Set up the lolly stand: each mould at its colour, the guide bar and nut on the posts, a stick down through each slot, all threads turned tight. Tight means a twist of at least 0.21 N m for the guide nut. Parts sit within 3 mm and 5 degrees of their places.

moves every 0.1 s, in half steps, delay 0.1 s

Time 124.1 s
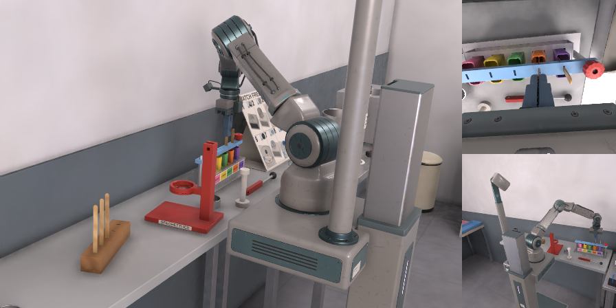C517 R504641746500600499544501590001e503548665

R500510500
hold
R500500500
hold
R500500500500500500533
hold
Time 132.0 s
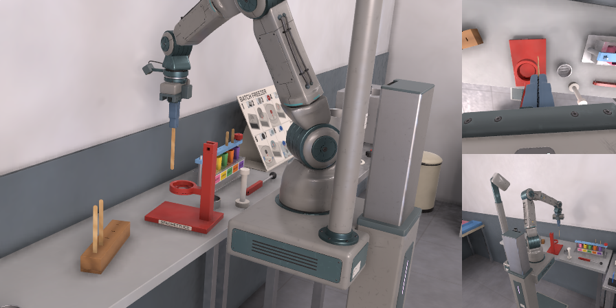C517 R467613665500600499530501595001e516515604

R553490615502506499500e475516554
R553490615502506499500e474520560
R553490612500508500500e474522566
R551490613500508500500e475526570
R553490615502506499500e478530577
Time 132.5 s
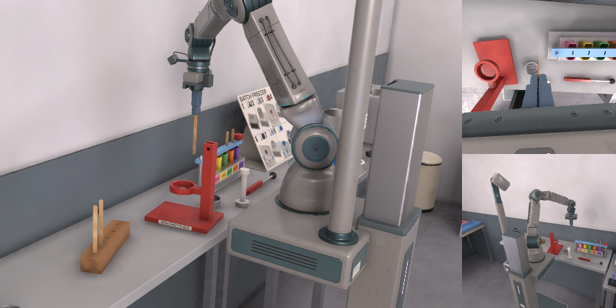C517 R481610695500600499536501593001e509519619

R553488615502506499500e483534581
R551490613500506500500e490536586
R550492612500508500500e494542590
R546508597e496542581
R533536569501504502500
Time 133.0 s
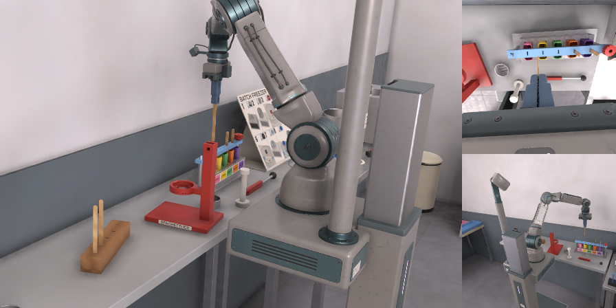C517 R495607729501600499543501590001e505531646

R518548537
R506540516
R500524503502500499500
hold
hold
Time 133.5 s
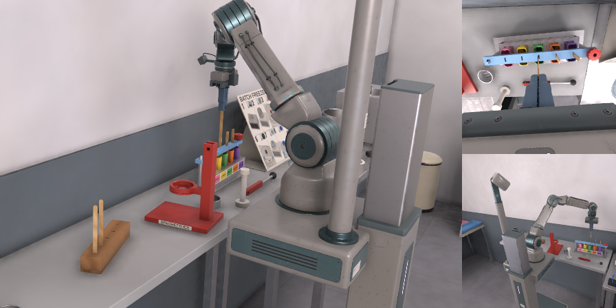C517 R499616736500600499544501590001e504536652

hold
hold
R500502500
R501506502503500500500
R501508502
R500508500503500500500
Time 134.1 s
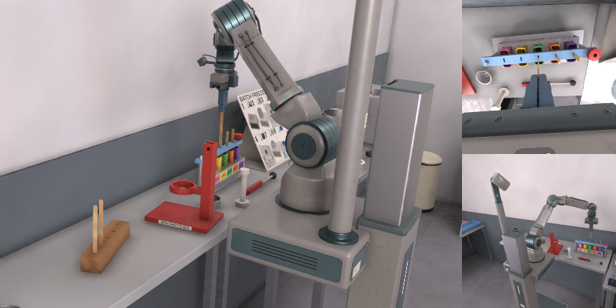C517 R499617736500600500544500590001e504535651

R500510500
R499510498
hold
R500502500
hold
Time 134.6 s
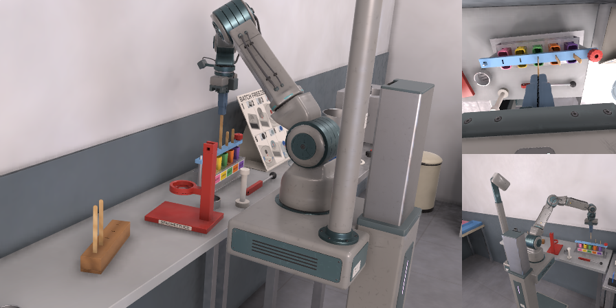C517 R499619736500600501544499590001e503536651

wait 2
R500512500
R502526499
R500546500
R500560500
R502570499e483528514
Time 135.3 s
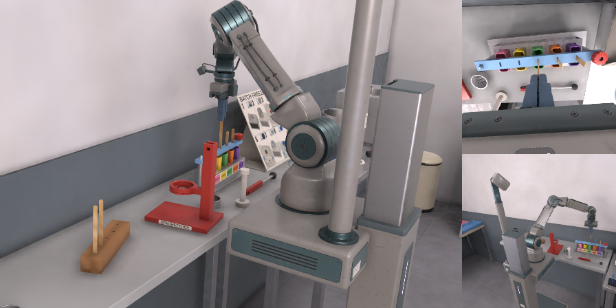C517 R499626736500600501544499590001e503537652

R502568499e483528514
R500556500e487524513
R500542500e492516512
R500528500
R499518498
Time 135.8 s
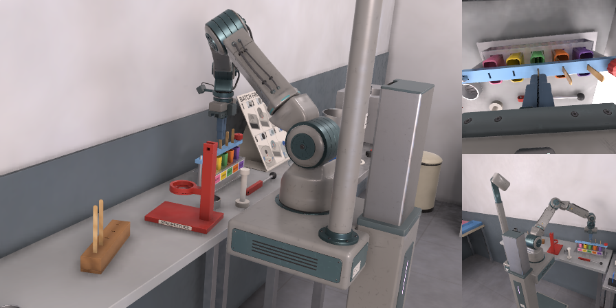C517 R499642736500600501544499590001e499544656

R500510500
hold
hold
R500500500
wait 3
R500500500500500500533
hold
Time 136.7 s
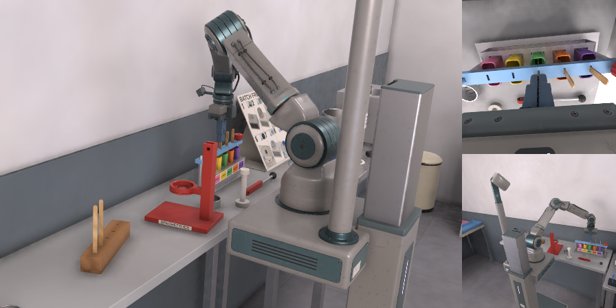C517 R499642736500600501544499590005e499544657

hold
hold
R500494500
R500482500
R499460498
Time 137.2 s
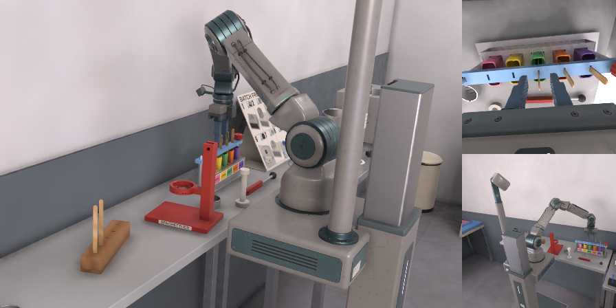C517 R499642736500600501544499590034e499544657

R498430494
R489412478500498500500
R476416445e508448434
R462438412500496500500e503446415
R452470392500494500500e504450407
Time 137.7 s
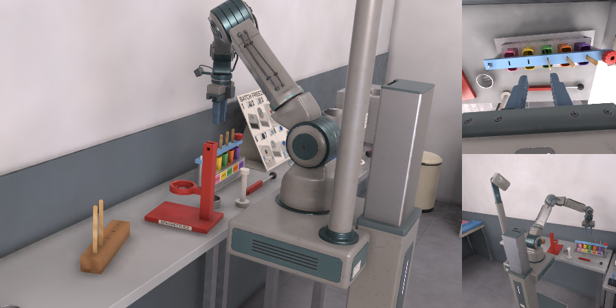C517 R494622725500600501542499591034e502532643

R450494386500494500500e506458410
R449504384497492500500e509464413
R448504383497492500500e514466416
R448504380500494500500e519470419
R449504381500494500500e522474423
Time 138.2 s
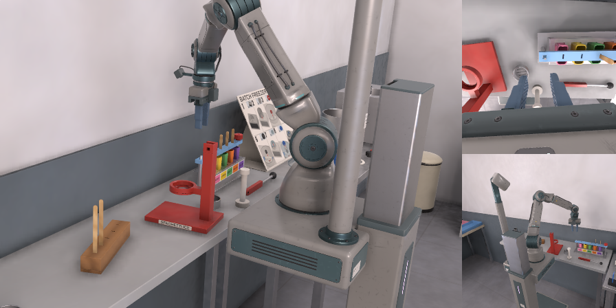C517 R482622697500600501537499593034e504523624

R448504383498494501500e523478430
R448506383497494500500
R448504383497494500500
R446504381500492500500
R446504381500492500500e518492444
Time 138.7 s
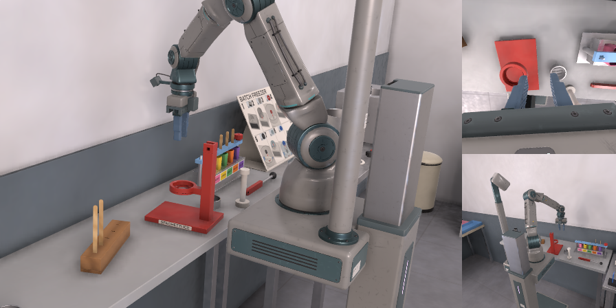C517 R469623665500600501532499595034e510518605

R448504383498492501500e514498445
R448504383498494501500
R448504383498494501500
R446504381500494500500
R448504383500492500500e499512449
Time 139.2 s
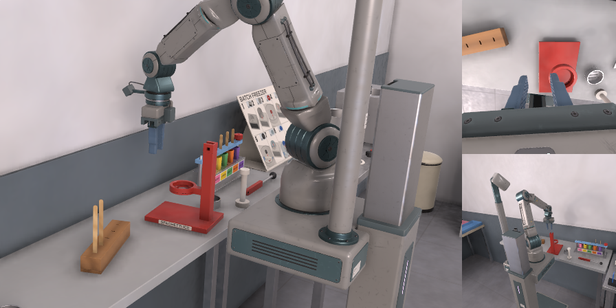C517 R455624634500600501526499597034e514517591

R449504381497492500500e495516447
R449504381497494500500
R448504380498494501500
R446504381498494501500
R449504381498492501500e485528447
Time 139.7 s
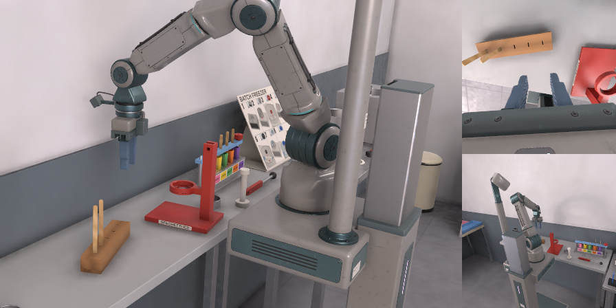C517 R442625602500600500519500598034e513521578

R454514393500494500500
R464532415500494500500
R476544445
R488540476
R496528493
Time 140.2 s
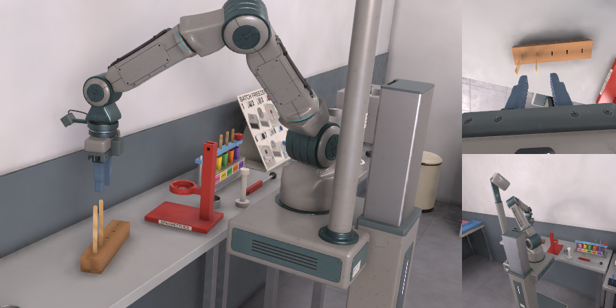C517 R433632580500600500515500599034e508529566

hold
hold
hold
R500500500
R500504500500500500482
R500512500
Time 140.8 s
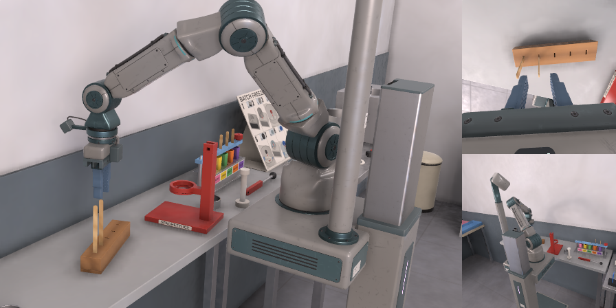C517 R432635580500600500515500599029e506531565

R500524500
R500536500
R498538501
R501530502
R501518502
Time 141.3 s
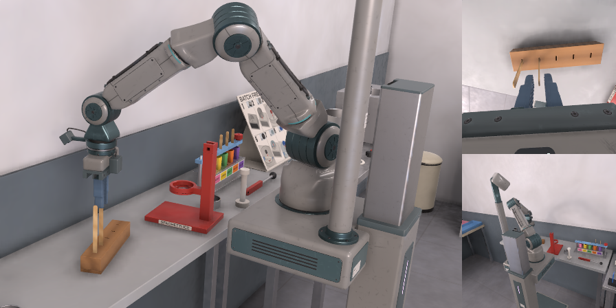C517 R432642580500600500515500599016e503534565

R500508500
hold
R500500500
hold
R501500502500500500484
hold
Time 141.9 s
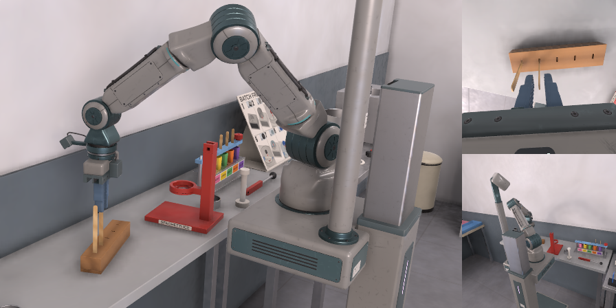C517 R432644580500600500515500599008e502535564

hold
hold
R500494500
R500480500e510496497
R500460500
R501434502
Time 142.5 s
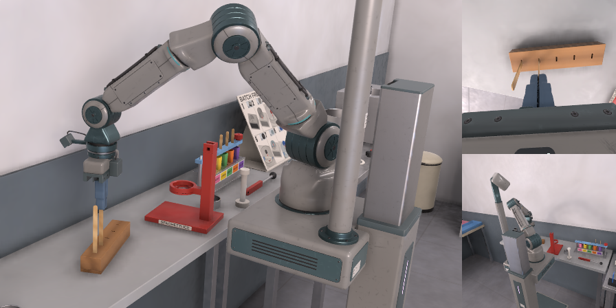C517 R432642580500600500515500599001e503534564

R506414513
R516406536500502500500
R528416565500504500500e542454538
R539444592500506500500e534460545
R548470608499506498500e525466549
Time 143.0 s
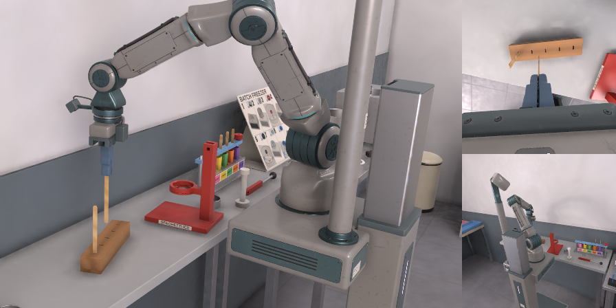C517 R436620589500600500517500599001e514522573

R550484614499506498500e518472550
R549488617500508500500
R551490616502508499500
R551490616502508499500
R550490614502506499500e507488543
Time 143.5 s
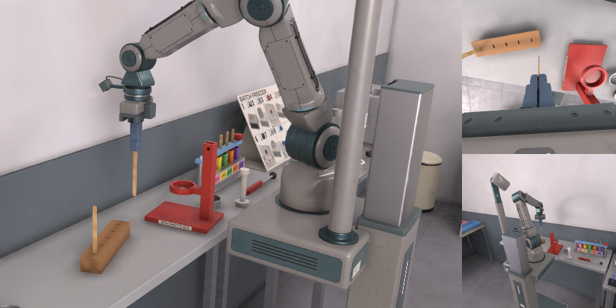C517 R448616617500600499523501597001e518516584

R548488616500506500500e502492540
R550490614500506500500
R550490614500508500500
R550488614502508499500
R548488616502508499500e480504539
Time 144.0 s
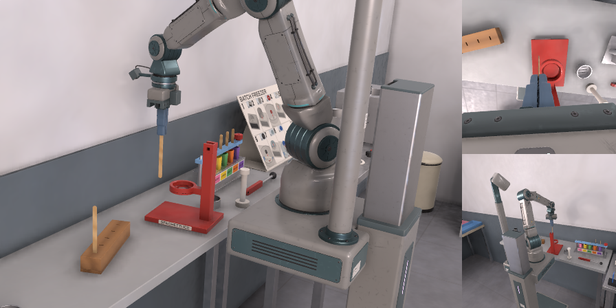C517 R461614647500600499528501596001e519514596

R550490614502506499500e473510540
R550490614500506500500e473512546
R550488614500508500500
R551488616500508500500
R550490614502506499500
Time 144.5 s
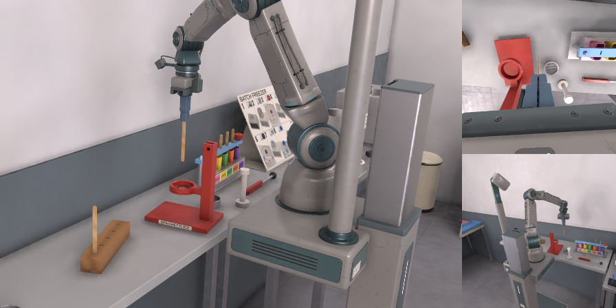C517 R473611678500600499535501594001e513516609

R550490614502506499500e468526565
R550490614502508499500e467530571
R550490614500508500500e474532578
R548492613500506500500e482536585
R544504601500506500500e486538581
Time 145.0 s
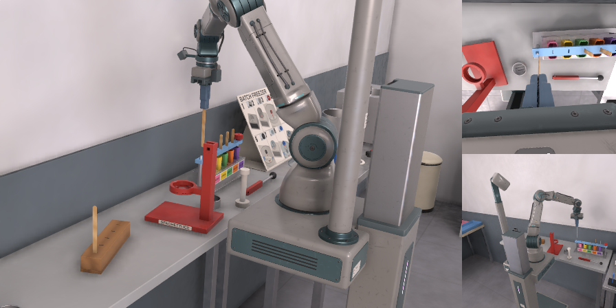C517 R486608708500600499541501591001e506523627

R532530574
R518546544
R508542519
R501526504
R500512500
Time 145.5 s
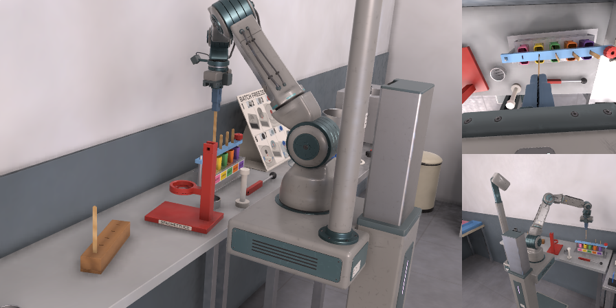C517 R494616726500600498543501590001e502531643

hold
R500500500500502500500
hold
hold
R502500499
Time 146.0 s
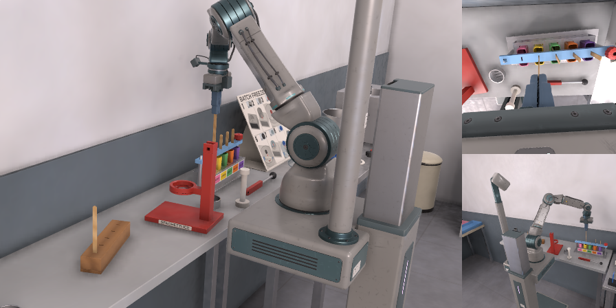C517 R493617726500600499544501590001e502532643

R502504499
R502506499
R502510499
R502510499
R500508500
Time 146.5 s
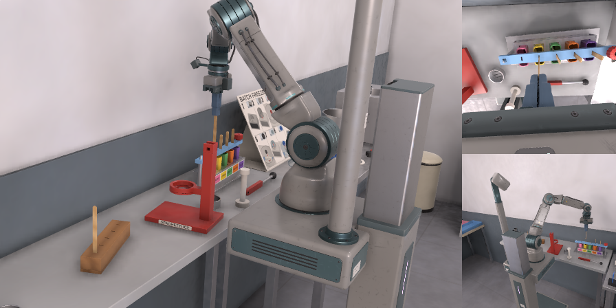C517 R494618725500600499544501590001e502532643

R498506501
hold
hold
hold
R499512498
R500528500
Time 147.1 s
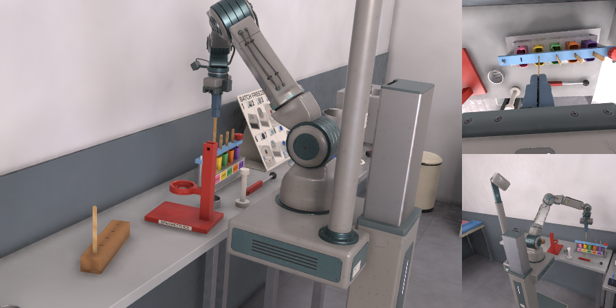C517 R494619725500600499544501590001e502532643

R500548500
R502560499e483522511
R502568499e479526512
R499566498
R500556500
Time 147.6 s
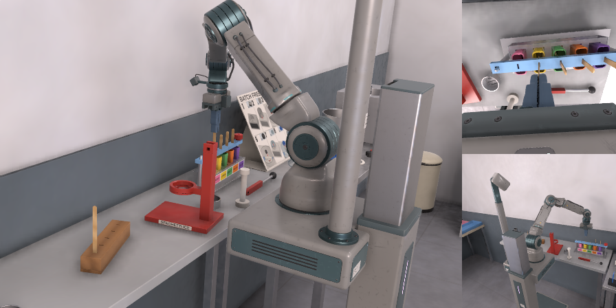C517 R494634725500600499544501590001e498537646

R500542500
R502528499
R500518500
R500508500
R500502500
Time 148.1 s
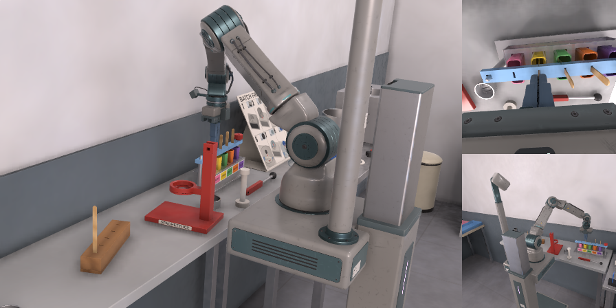C517 R494643725500600499544501590001e496541649

hold
hold
R500500500500500500533
hold
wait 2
R500492500
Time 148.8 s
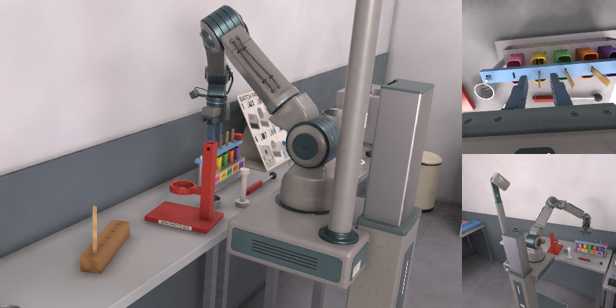C517 R494643725500600499544501590034e496541649

R500478500
R499452498
R496424493e514470470
R489412470500498500500e515458449
R475418438500496500500e516448428
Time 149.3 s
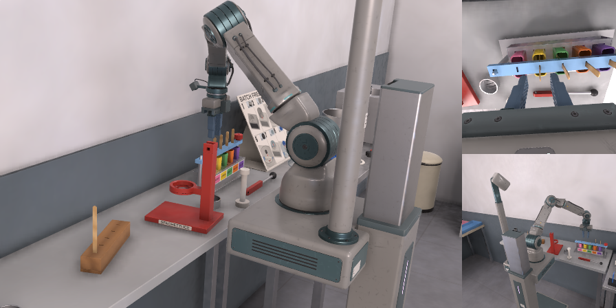C517 R493633725500600499544501590034e498537646

R464444408500494500500e517448414
R454476390500494500500
R452498384500494500500
R451504383500494500500
R452506382500494500500e518474421
